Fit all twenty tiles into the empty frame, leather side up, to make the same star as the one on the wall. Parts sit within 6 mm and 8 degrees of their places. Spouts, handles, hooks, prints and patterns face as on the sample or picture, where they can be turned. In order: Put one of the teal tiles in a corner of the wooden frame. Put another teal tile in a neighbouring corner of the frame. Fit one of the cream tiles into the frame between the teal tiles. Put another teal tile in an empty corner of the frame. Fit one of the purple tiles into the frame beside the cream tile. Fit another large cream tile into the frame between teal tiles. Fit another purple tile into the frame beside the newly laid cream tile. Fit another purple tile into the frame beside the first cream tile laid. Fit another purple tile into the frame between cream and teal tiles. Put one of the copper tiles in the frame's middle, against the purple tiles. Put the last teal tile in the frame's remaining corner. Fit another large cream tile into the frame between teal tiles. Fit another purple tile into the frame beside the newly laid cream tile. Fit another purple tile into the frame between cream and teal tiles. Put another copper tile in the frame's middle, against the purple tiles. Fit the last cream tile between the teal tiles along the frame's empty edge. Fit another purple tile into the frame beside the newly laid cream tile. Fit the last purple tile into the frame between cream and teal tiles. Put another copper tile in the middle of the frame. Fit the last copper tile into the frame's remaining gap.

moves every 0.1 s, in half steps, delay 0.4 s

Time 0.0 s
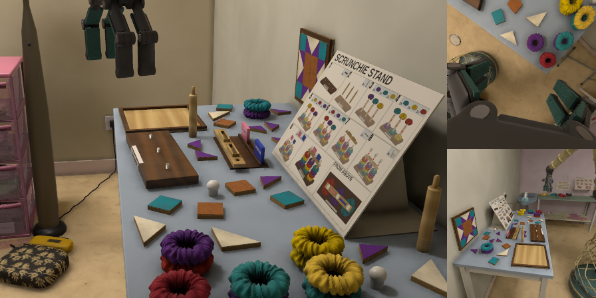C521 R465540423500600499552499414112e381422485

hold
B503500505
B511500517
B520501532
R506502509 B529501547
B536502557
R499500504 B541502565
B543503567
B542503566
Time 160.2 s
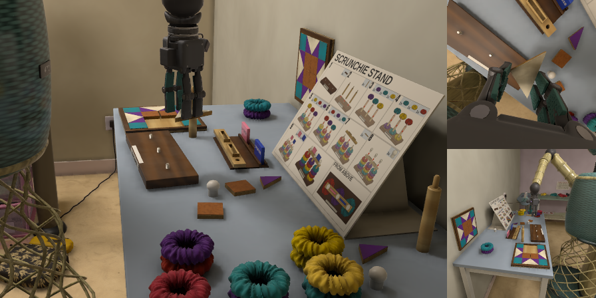C521 R477582521502600499560498420049e468445435

R470536625503522499500e501518639
R481542626503520499500e503532633
R492546628504520501500e503542626
R497548624503516499500e502550616
R498548618503512499500e525572590
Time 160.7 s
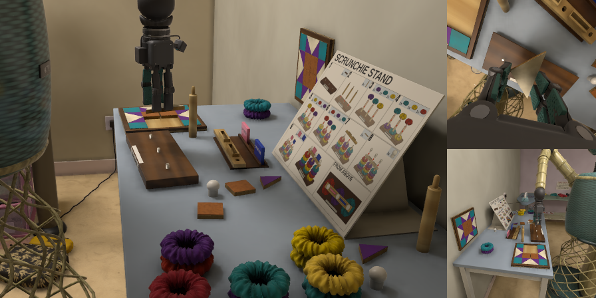C521 R462589553501600499543498410049e469444475

R499548604503508499500e552598555
R500546580e558604533
R500542553503502499500e546588517
R499532526e531560507
R499522509e519534501
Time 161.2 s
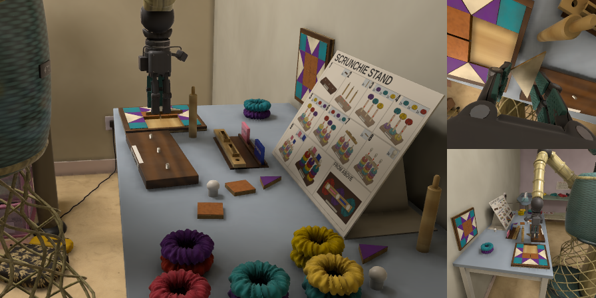C521 R460600583501600499529499404049e471457500

hold
hold
R500500500
hold
hold
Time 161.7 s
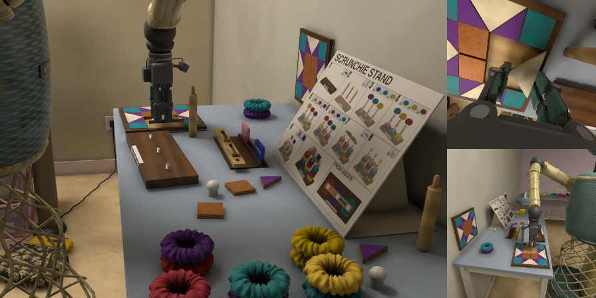C521 R460610595501600500527499404049e482476504

hold
R500500500
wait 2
R501504498e509512494
R499510497e517524490
R499514497e518528491
R500516500e516528494
R499510502
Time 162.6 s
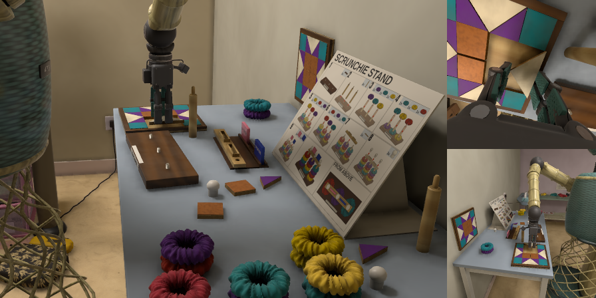C521 R460611595501600500527500404049e482477504

R498506499
hold
hold
hold
R501500498500500500510
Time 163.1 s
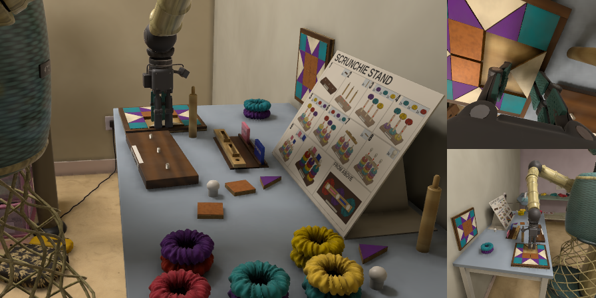C521 R460614595501600500527500404049e486483503

R501500498500500500509
hold
hold
R499492502
R499476502
R501462488
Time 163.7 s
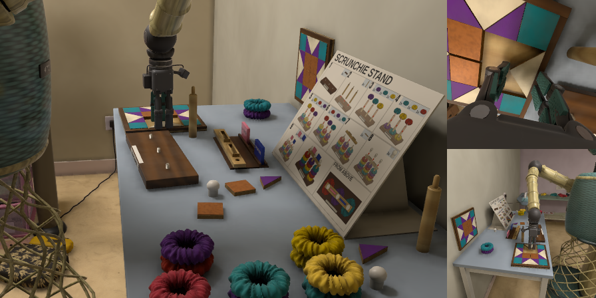C521 R460614594501600500527500404058e486483502

R506456467500498500500e505474455
R514462437500494500500e513476429
R522478406499488502500e516474407
R534490387499482502500e519482392
R552498386500478500500e520492383
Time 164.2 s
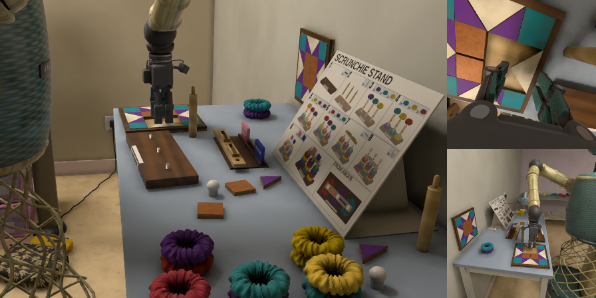C521 R461608593501600500527500404058e486478497

R568500391500478500500e518502379
R579502397499478502500e514510381
R589502403497478501500e511514386
R593500408497478501500e506516392
R595500412498478499500e501518396
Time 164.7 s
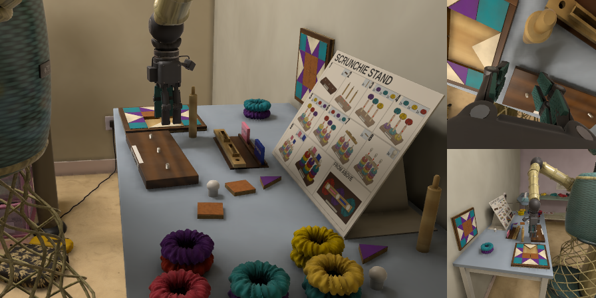C521 R471604565501600501542500409058e491474467

R598500415498478499500e498522404
R599500417500478500500e495524409
R599502417498478499500e492524417
R599502420498478499500e492526424
R595504422498480499500e492526434
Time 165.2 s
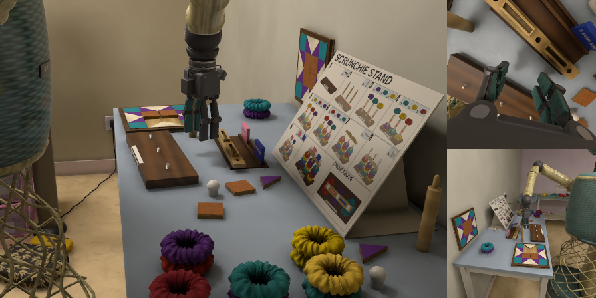C521 R493604541500600500558500419058e492478442

R585508430498486499500e493524447
R569512443498490499500e496524461
R544518465e499518480
R519522486
R504518501
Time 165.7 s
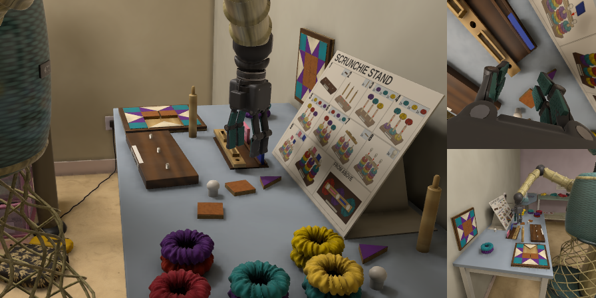C521 R520605518500600500574500433058e490486419

hold
hold
hold
hold
hold
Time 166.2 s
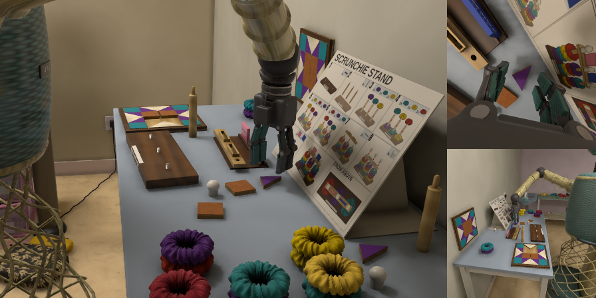C521 R530610509500600499577500436058e490491414

hold
R499498502
hold
R499500502
hold
R500502500500500500488
R500508500
R499516502
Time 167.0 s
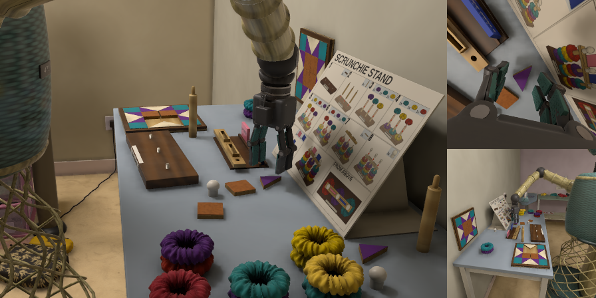C521 R530610510500600499577499436058e490491414

R499524502
R500526500
R500522500e507520497
R500516500e503512495
hold
hold
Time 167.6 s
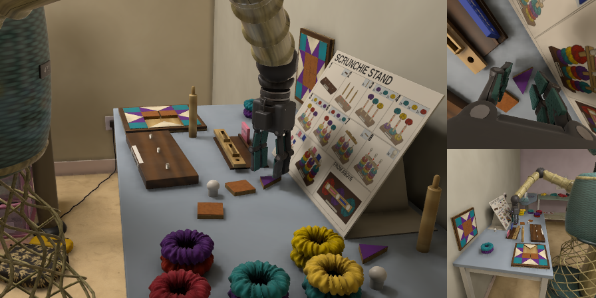C521 R530614510500600499577499436046e492493415

hold
hold
hold
R499500502
R499500502500500500486
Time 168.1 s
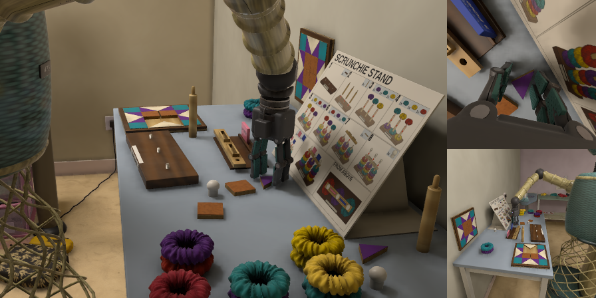C521 R530617509500600499577499436046e492494415

hold
hold
R500500500500500500496
R500492500
R500476500
R491460506
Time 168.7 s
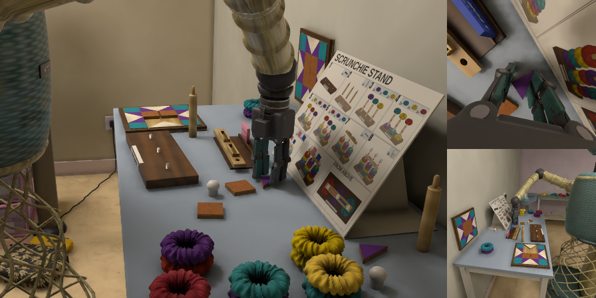C521 R530617510500600499577499436034e492494415

R476448517500498500500e488468499
R451452536e492470509
R422464556500496500500e497468529
R402476568500494500500e501468547
R394482575500494500500e505470559
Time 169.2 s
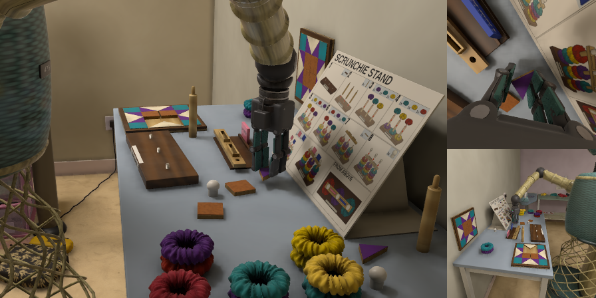C521 R527609511501600500577499436034e490489415

R393490577501496503500e508476569
R397492582501494503500e510480577
R401492587502494501500e509484589
R406492593500494500500e508488601
R412492599500494500500e506492607
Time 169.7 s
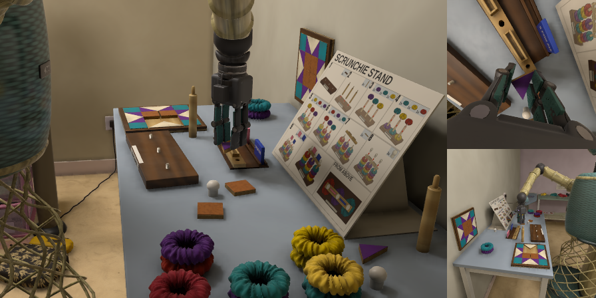C521 R505602528501600499580499439034e490482424

R418494604502494501500e503496609
R425494609502494501500e500502612
R431492613502494501500e496506614
R436494617502494501500e491510615
R441496617502494501500e486516615
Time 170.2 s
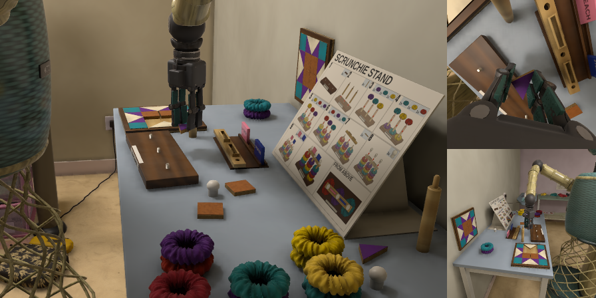C521 R479600553501600499583498444034e492477451

R445504611502494501500e483520610
R452514601e482524600
R463528574503496499500e487528579
R482546541e494532554
R494548515e500530532
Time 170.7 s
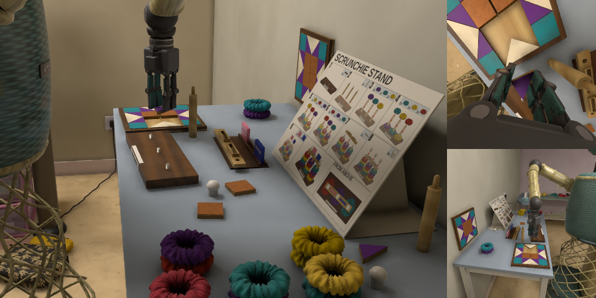C521 R459599588500600499586499449034e489480489

R501538503500500500500e503520514
R500522500
hold
hold
hold
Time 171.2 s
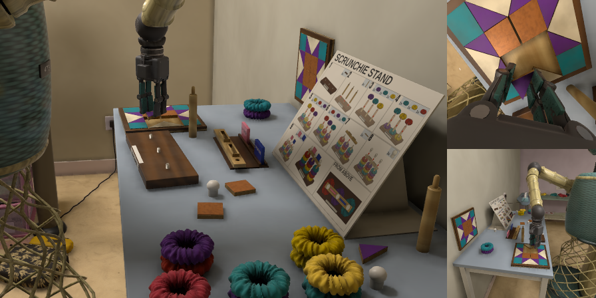C521 R454608599501600500587500451034e487486502

hold
hold
R501500498
hold
hold
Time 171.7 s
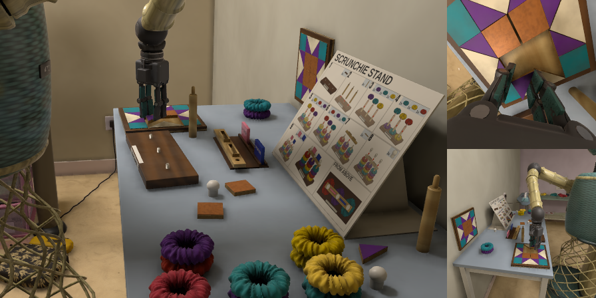C521 R454610599501600500587499451034e487487504

R500500500
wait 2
R502504501
R502510501
R500514500
R500512500
R499508497
R499504494
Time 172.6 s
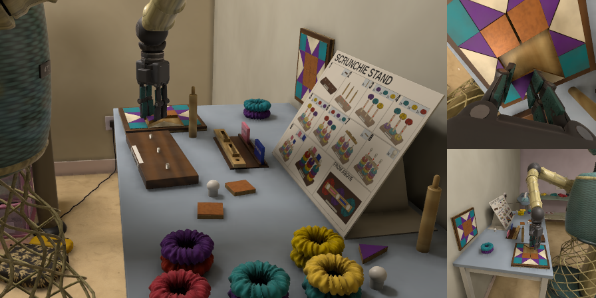C521 R454611599501600500587499451034e488488504

R499500494
hold
R498500499
hold
hold
